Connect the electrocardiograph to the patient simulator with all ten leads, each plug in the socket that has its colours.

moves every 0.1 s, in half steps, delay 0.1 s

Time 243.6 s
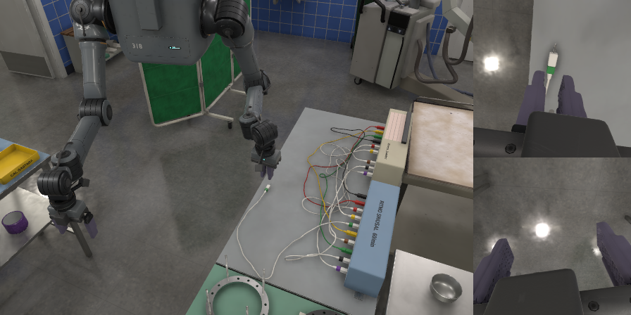C540 R369725432500600500402500519094e371672523 L521731496507599512588500452018e514679576

L497556497
L499566499
L501556499
L501538501
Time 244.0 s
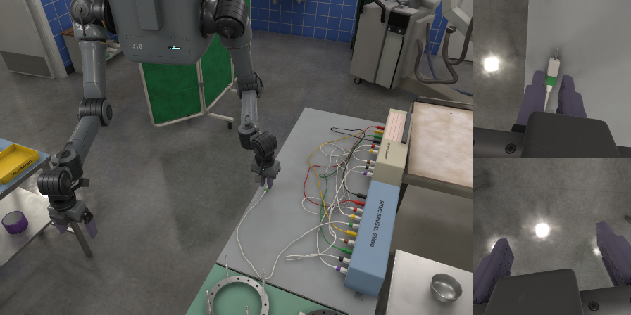C540 R369725432500600500402500519094e371672523 L521742496507599513588500452018e507681575

L501518501
hold
hold
L500500500500500500482
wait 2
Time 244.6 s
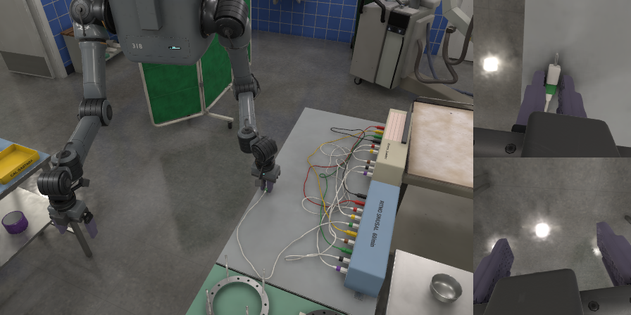C540 R369725432500600500402500519094e371672523 L521746496507599513588500452018e503681574

hold
hold
hold
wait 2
L501484501500508500500
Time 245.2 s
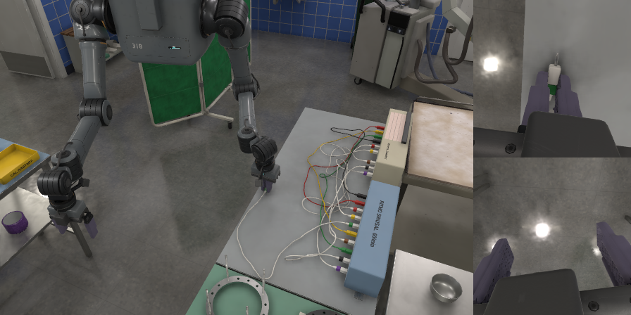C540 R369725432500600500402500519094e371672523 L521746496507599512588500452011e503681574

L504468501500516500500
L517458506500524500500
L531456512500530500500
L554468520500534500500
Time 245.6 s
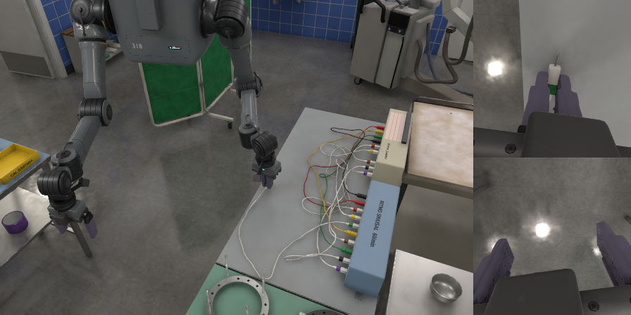C540 R369725432500600500402500519094e371672523 L524739497509599511580500440011e507679578

L572482527500536500500
L585492532500536500500
L589494533500534500500
L589496533500534500500
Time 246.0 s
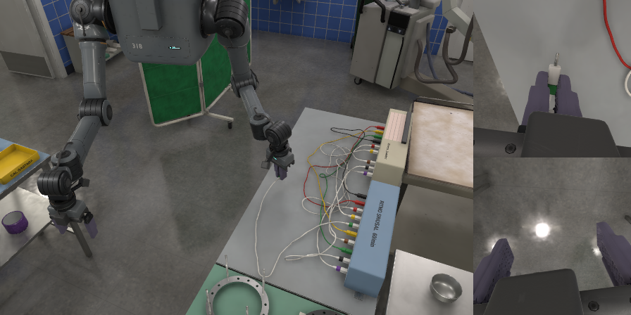C540 R369725432500600500402500519094e371672523 L540735503511599508561500421011e497680579

L590496532500536497500
L592496533501536499500
L590496535501536499500
L590496532499536499500
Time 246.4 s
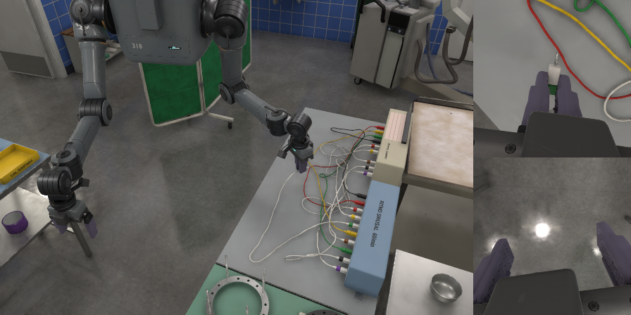C540 R369725432500600500402500519094e371672523 L560734510512599505538500408011e490684569

L589496533500536500500
L589496533501536499500
L592494533500536497500
L592494533499536499500
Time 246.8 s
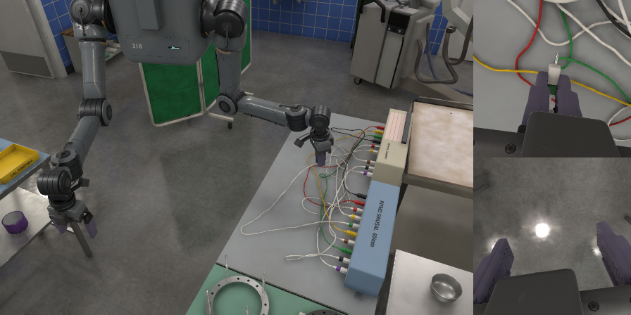C540 R369725432500600500402500519094e371672523 L579733518513599501511500401011e492686555

L590494532500536500500
L590494532501536499500
L590494535501534499500
L589496536501534499500
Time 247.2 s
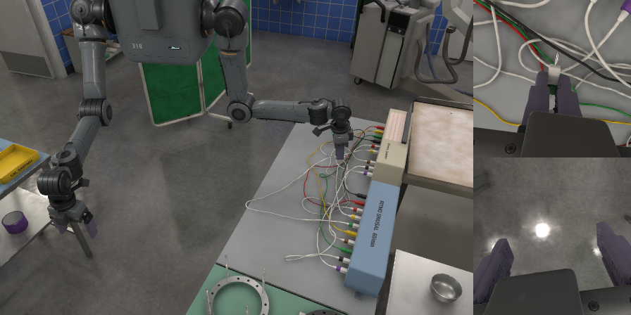C540 R369725432500600500402500519094e371672523 L599732525513599497484500401011e505686544

L587496532500534500500
L582508523500530500500
L572520513500522497500
L548526503500512497500
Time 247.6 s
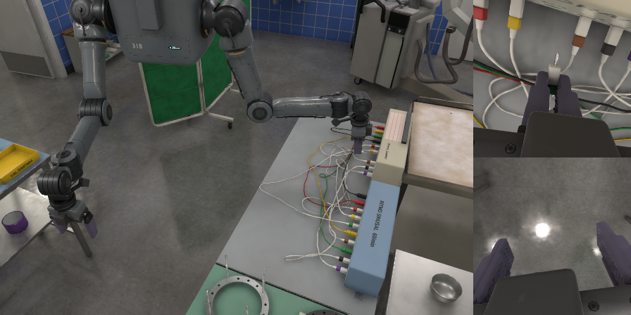C540 R369725432500600500402500519094e371672523 L618733531512599494461500408011e522681541

L525526497
L510516496
L504504499500500500500
hold
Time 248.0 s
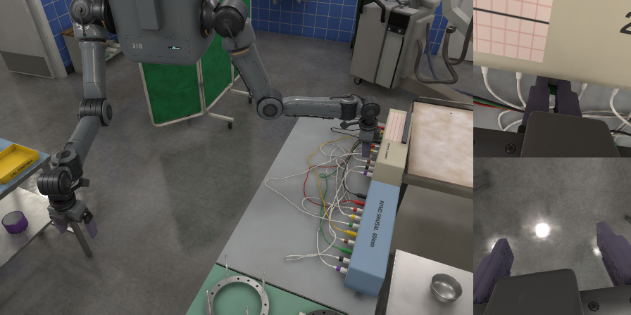C540 R369725432500600500402500519094e371672523 L623737531513599494458500409011e526680541

hold
L503502497
L509502494501500501500
L513498493
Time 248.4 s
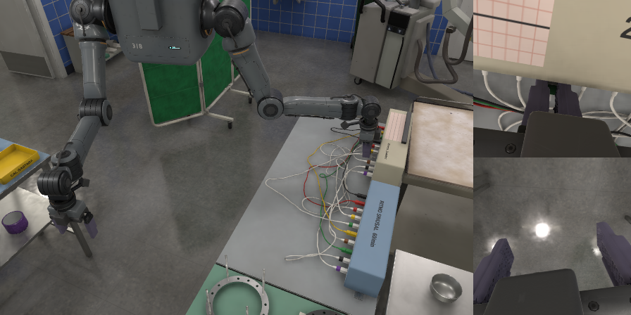C540 R369725432500600500402500519094e371672523 L624738531512599494458500409011e527679541

L516498493
L514500494500500497500
L516498493499500496500
L517496492
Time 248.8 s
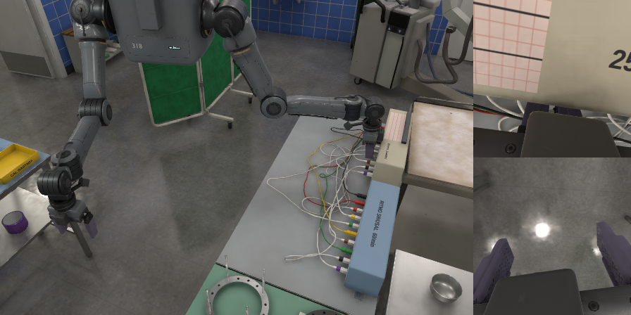C540 R369725432500600500402500519094e371672523 L626737530513599495458500409011e529678541

L520496492499500496500
L523496489
L526494489497498494500
L526494489
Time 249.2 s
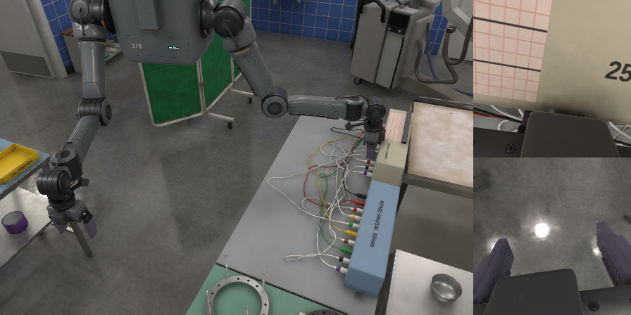C540 R368725432500600500402500519094e371672523 L627737529512599494458500409011e531677541

L520494492
L509496497499500496500
L499500501501500499500
L494500503
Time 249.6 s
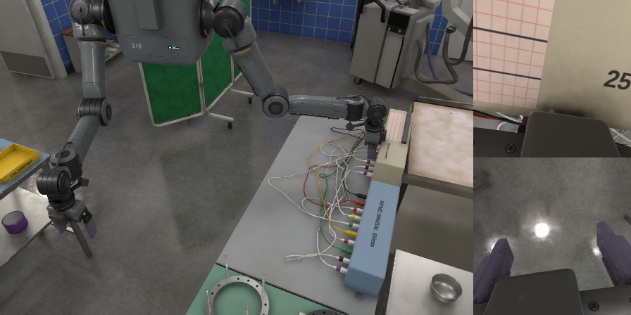C540 R369725432500600500402500519094e371672523 L628737529512599494458500409011e531678541

hold
hold
L496500501500500503510
L496500501500500503507
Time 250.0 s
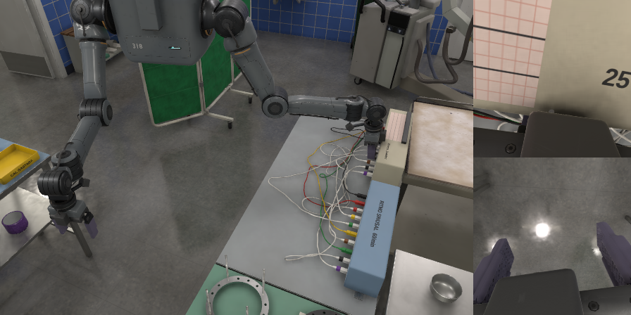C540 R369725432500600500402500519094e371672523 L628737529513599495458501409011e530678541

L496500501500500500500
hold
L497498500
L496480501
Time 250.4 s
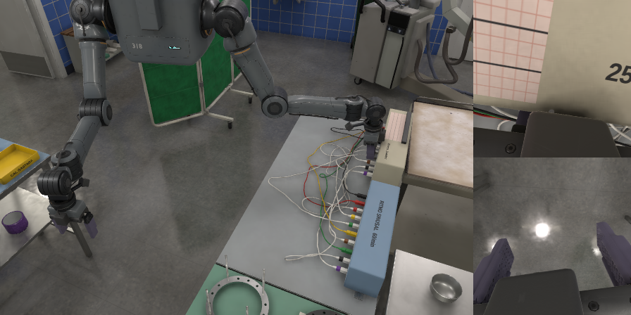C540 R369725432500600500402500519094e371672523 L627737529513599495458500409018e530678541

L489460506
L472440514499500496500
L455426519496500493532
L438428528494500489500
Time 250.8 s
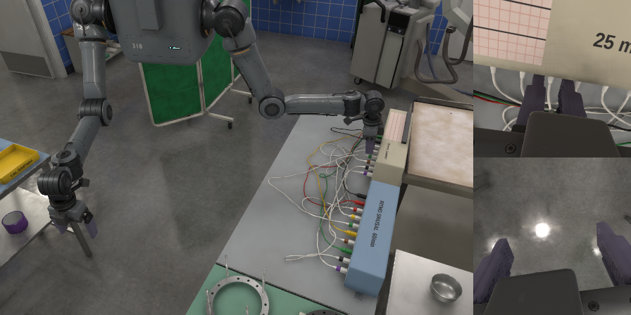C540 R369725432500600500402500519094e371672523 L623727531515599494458501409018e522681540

L430434532493500484500
L429440533492500483500
L435446531493500484500
L452460522496500490500
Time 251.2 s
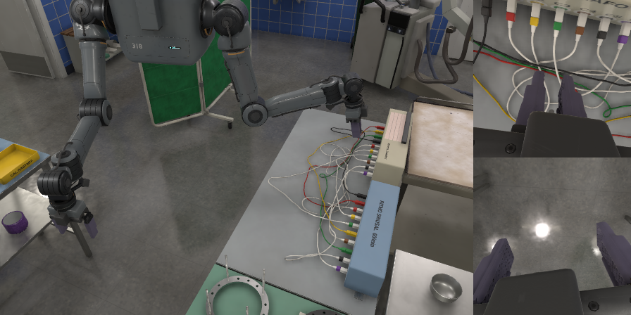C540 R369725432500600500402500519094e371672523 L609714537525596489458500409024e509685535

L469476514497500494500
L487488507
hold
L501500501500500500500
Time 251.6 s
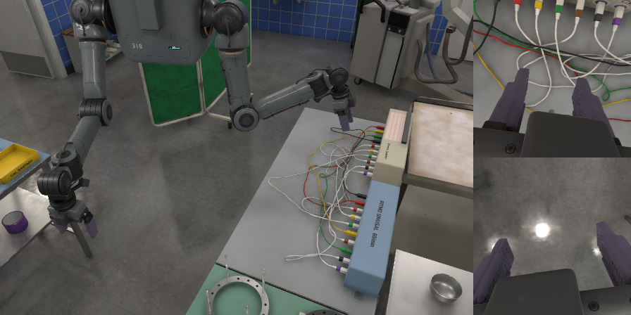C540 R369725432500600500402500519094e371672523 L602707541531594486458500409050e501685530

hold
hold
hold
hold
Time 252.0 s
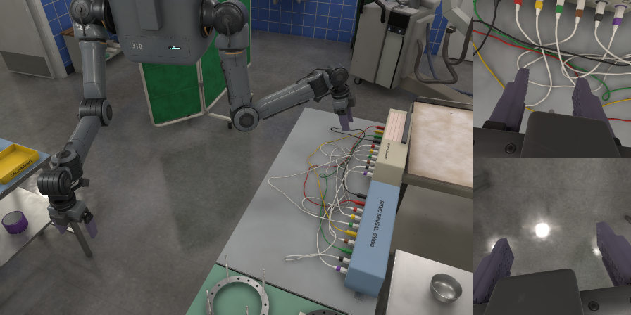C540 R369725432500600500402500519094e371672523 L602707541531594486458500409050e501685530

hold
hold
hold
hold
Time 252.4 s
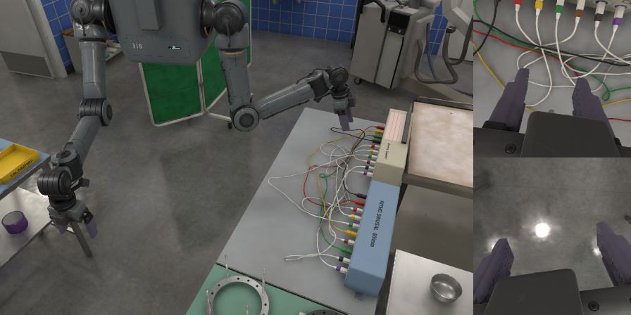C540 R369725432500600500402500519094e371672523 L602707541531594486458500409050e501685530

hold
hold
hold
hold
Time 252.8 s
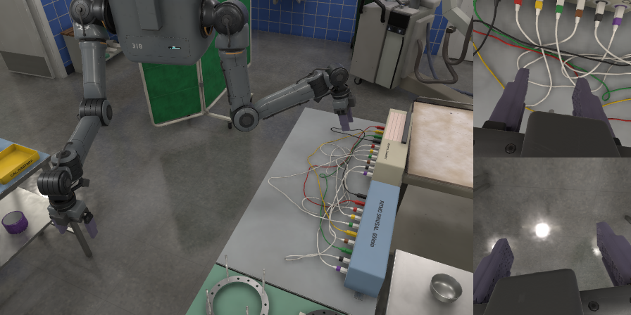C540 R369725432500600500402500519094e371672523 L602707541531594486458500409050e501685530

done
